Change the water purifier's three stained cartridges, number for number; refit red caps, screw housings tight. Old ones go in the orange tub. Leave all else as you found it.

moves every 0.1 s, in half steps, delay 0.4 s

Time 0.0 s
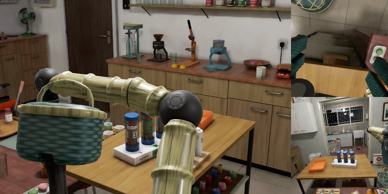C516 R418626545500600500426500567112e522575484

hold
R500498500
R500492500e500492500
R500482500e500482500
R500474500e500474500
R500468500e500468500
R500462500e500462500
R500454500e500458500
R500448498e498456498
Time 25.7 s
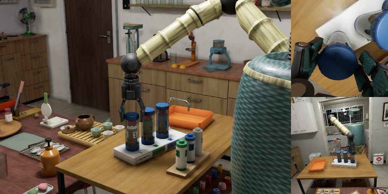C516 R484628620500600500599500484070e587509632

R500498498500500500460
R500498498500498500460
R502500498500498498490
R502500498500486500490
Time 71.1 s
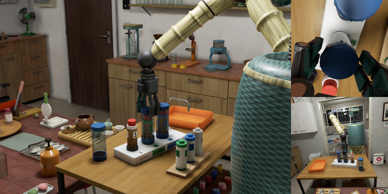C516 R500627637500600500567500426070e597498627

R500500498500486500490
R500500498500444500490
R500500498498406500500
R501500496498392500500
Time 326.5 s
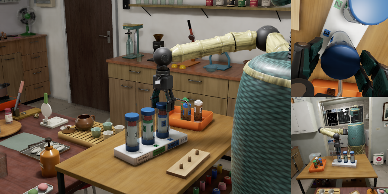C516 R518627654500600501415500552071e637553667

R500500500500398500500e503520505
R500502500500400500500
R500500498500400500500
R500500498500400500500
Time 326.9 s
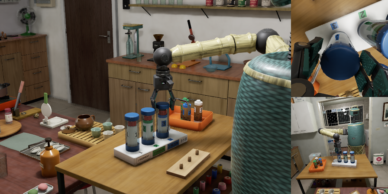C516 R518627654500600500402500478071e637557668

R498498498500406500500
R498498500500440500500
hold
hold
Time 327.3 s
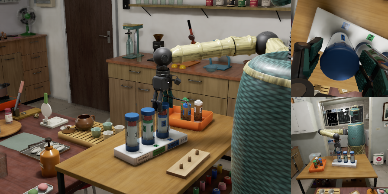C516 R518627654500600500445500416071e637560669

R500500498500500500460
R500500498500500500460
R500500500500502500460
R500500498500500500490
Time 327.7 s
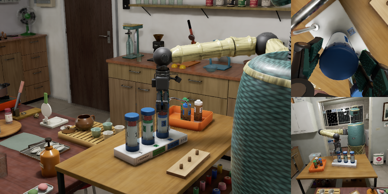C516 R518627654500600500488500401071e637561669

R500500498500508500490e500510502
R500500498500544500490
R500500498500582500500
R500500498500598500500
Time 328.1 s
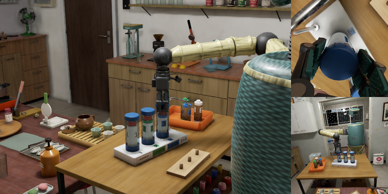C516 R518627654500600500488500401060e637561669

R500500500500600500500
R500500500500604500500e500490498
R500500500500604500500
R502500500500600500500
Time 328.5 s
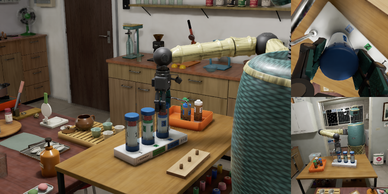C516 R518627654500600500457500410060e637561669

R502500500500602500500
R502500500500602498500e500490498
R502500500500602498500
R504500501500602498500
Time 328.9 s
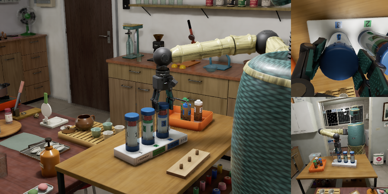C516 R518627653500600500406500466060e637558668

R504500501500604498500
R504500501500602498500e499486496
R504500499500602498500
R506500499500602498500
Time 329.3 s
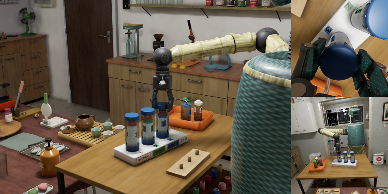C516 R517627653499600500409499541060e636555668

R506500499500602498500
R506500499500604498500e497484495
R507500497498604498500
R505500497498602498500
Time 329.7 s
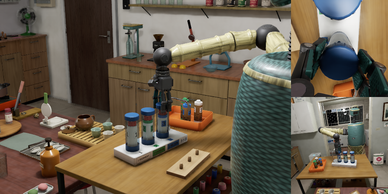C516 R517627654499600500464500593060e636551667

R505500497498602498500e495482495
R505500497498602498500
R505500497498602498500
R505500497498602498500
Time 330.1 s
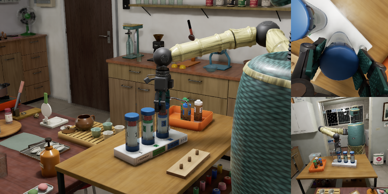C516 R517628654499600501540500592060e636547666

R503500494498602498500e495482493
R503500494498602500500
R503500496498602500500
R501500496498602500500
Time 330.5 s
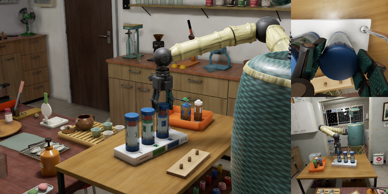C516 R517628654499600501593500537060e635542664

R501500496500600500500e492478490
R501500496500602498500
R500500498500574498500
R498500498500534500500
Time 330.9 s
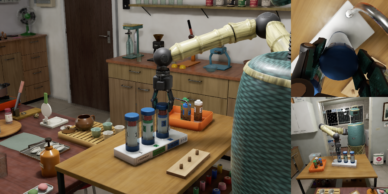C516 R518628654499600501592501461060e634537662

hold
hold
R498500498500500500510
hold
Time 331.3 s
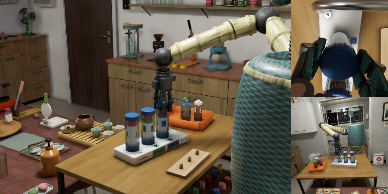C516 R518628654500600501547501412060e632532660

hold
R500500500
R500500500500490500500
R500500500500452500500
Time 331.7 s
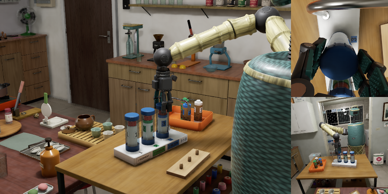C516 R518628654500600501543501410061e632532660

R500500498500414500500
R500500500500400500500e508532514
R500498500500398500500
R500500500500398500500
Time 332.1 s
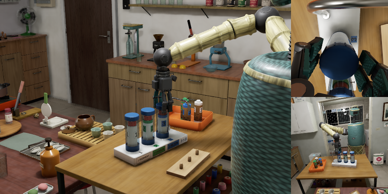C516 R518628654500600500546501411070e632532660

R500500498500398500500
R498500498500398500500e504530511
R500498500500398500500
R500500500500398500500
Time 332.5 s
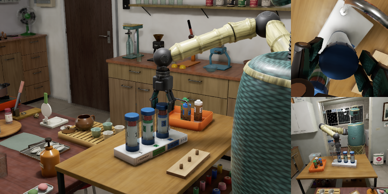C516 R518628654500600500592500462070e634538662

R500500498500398500500
R500500498500400500500
R498500500500398500500e503524507
R500500500500398500500
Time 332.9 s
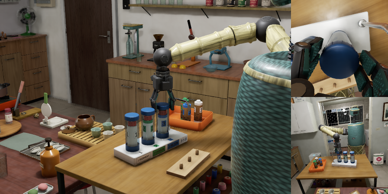C516 R518628654500600500593500537070e635543664

R500500498498400500500
R500498498500400500500
R498498498500398500500e503522507
R498500500500398500500
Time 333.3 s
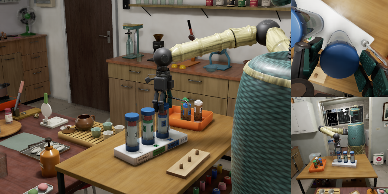C516 R518628654500600501540500592070e636547666

R500502500500398500500
R500500500500398500500
R500500498500398500500
R500498498500398500500e501518504
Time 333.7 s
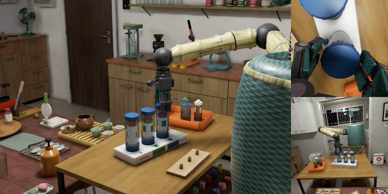C516 R518627653500600500464500593070e636551667

R500498500500398500500
R500500500500398500500
R498500498500398500500
R498500498500398500500e497520504
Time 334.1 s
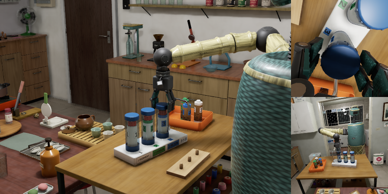C516 R518628654500600500409500541070e637554668

R500500498500398500500
R500500500500398500500
R500500500500398500500
R498498498500400500500
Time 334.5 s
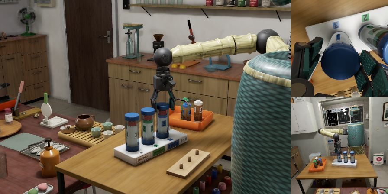C516 R518628654499600500406500466070e637557668

R498498498500430500500
R500500500500470500500e498512502
hold
R500500500500500500460
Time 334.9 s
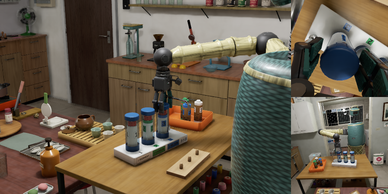C516 R518628654500600500457500410070e637561669

R500498498500502500460
R500500498500502500460
R500500498500500500490
R500500498500502500490
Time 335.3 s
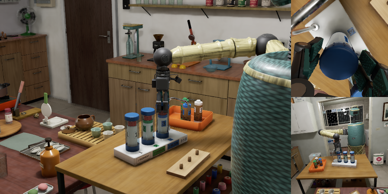C516 R518628654500600500488500401070e637562669

R500500498500530500490
R500500498500570500500
R500500498500594500500
R500500498500600498500
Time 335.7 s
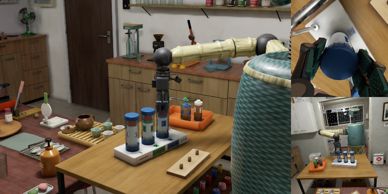C516 R518628654500600500488500401060e637562669

R500500500500600498500e500490498
R500500500500598498500
R500500500500600498500
R502500500500600498500e498488498
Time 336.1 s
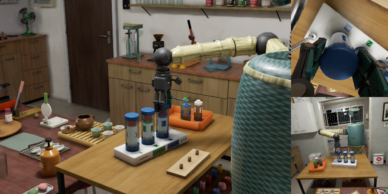C516 R518628654499600500446500416060e637560669

R502500500500600498500
R502500500500600498500
R502500500500600498500
R504500501500598498500e496488497
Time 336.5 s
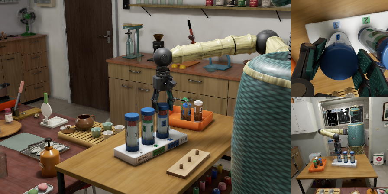C516 R518628653499600500403499476060e637557668

R504500501500600498500
R504500501500600498500
R504500501500600498500e499484496
R506500499500600498500
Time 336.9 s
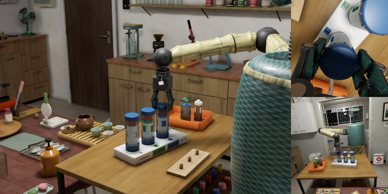C516 R517628653499600500409499541060e637554668

R506500499498600498500
R506500499498600498500e497484495
R506500499498602498500
R507502497498604498500
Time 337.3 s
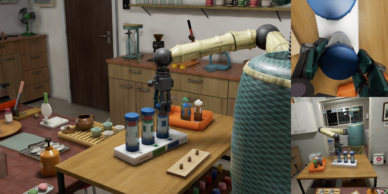C516 R517628654499600500471499596060e636551667

R505500497498604498500e497484495
R505500497498604498500
R505500497498606498500
R505500497500606498500
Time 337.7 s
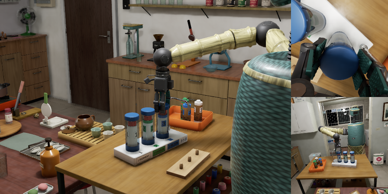C516 R517628654499600501546500589060e636547666

R505500497500604498500e495480493
R503500496500604498500
R500498500500486500500
R502498502500448500490
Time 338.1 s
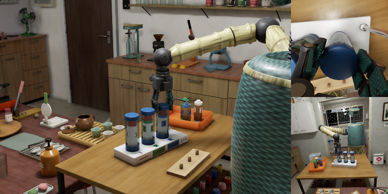C516 R517628654499600500595500530060e634543664

R502498502500470500490
R502498502500496500490
hold
hold
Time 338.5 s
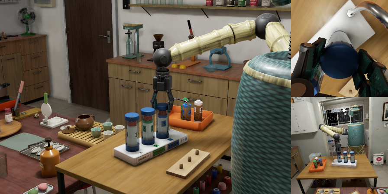C516 R517628653500600500599500484060e634540663

R500498502500510500500
R500498502500518500500
R500498502500522500500
R502498502500524500500
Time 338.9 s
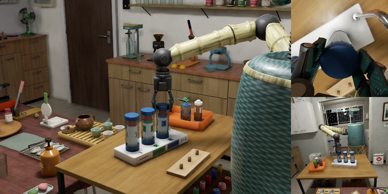C516 R518628654500600500600500497060e634540663

R502498502500526500500
R502498502500526500500
R502498502500524500500
R500498502500524500500
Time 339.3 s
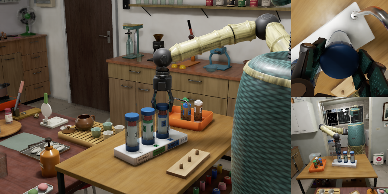C516 R517628654500600500599500487060e634540663

R501498504502528500500
R502500500500494500500
R500500498
R500500498
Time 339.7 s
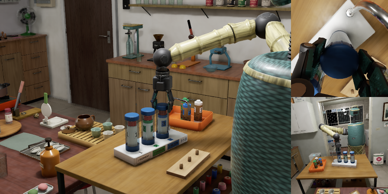C516 R517628653500600500596500471060e633538663

hold
hold
R500500498500504500500
R500500498500510500500
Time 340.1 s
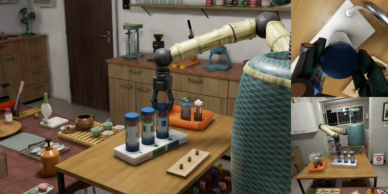C516 R517628654499600500595501469060e633538662

hold
hold
R500500498500506500500
R500500498500510500513
hold
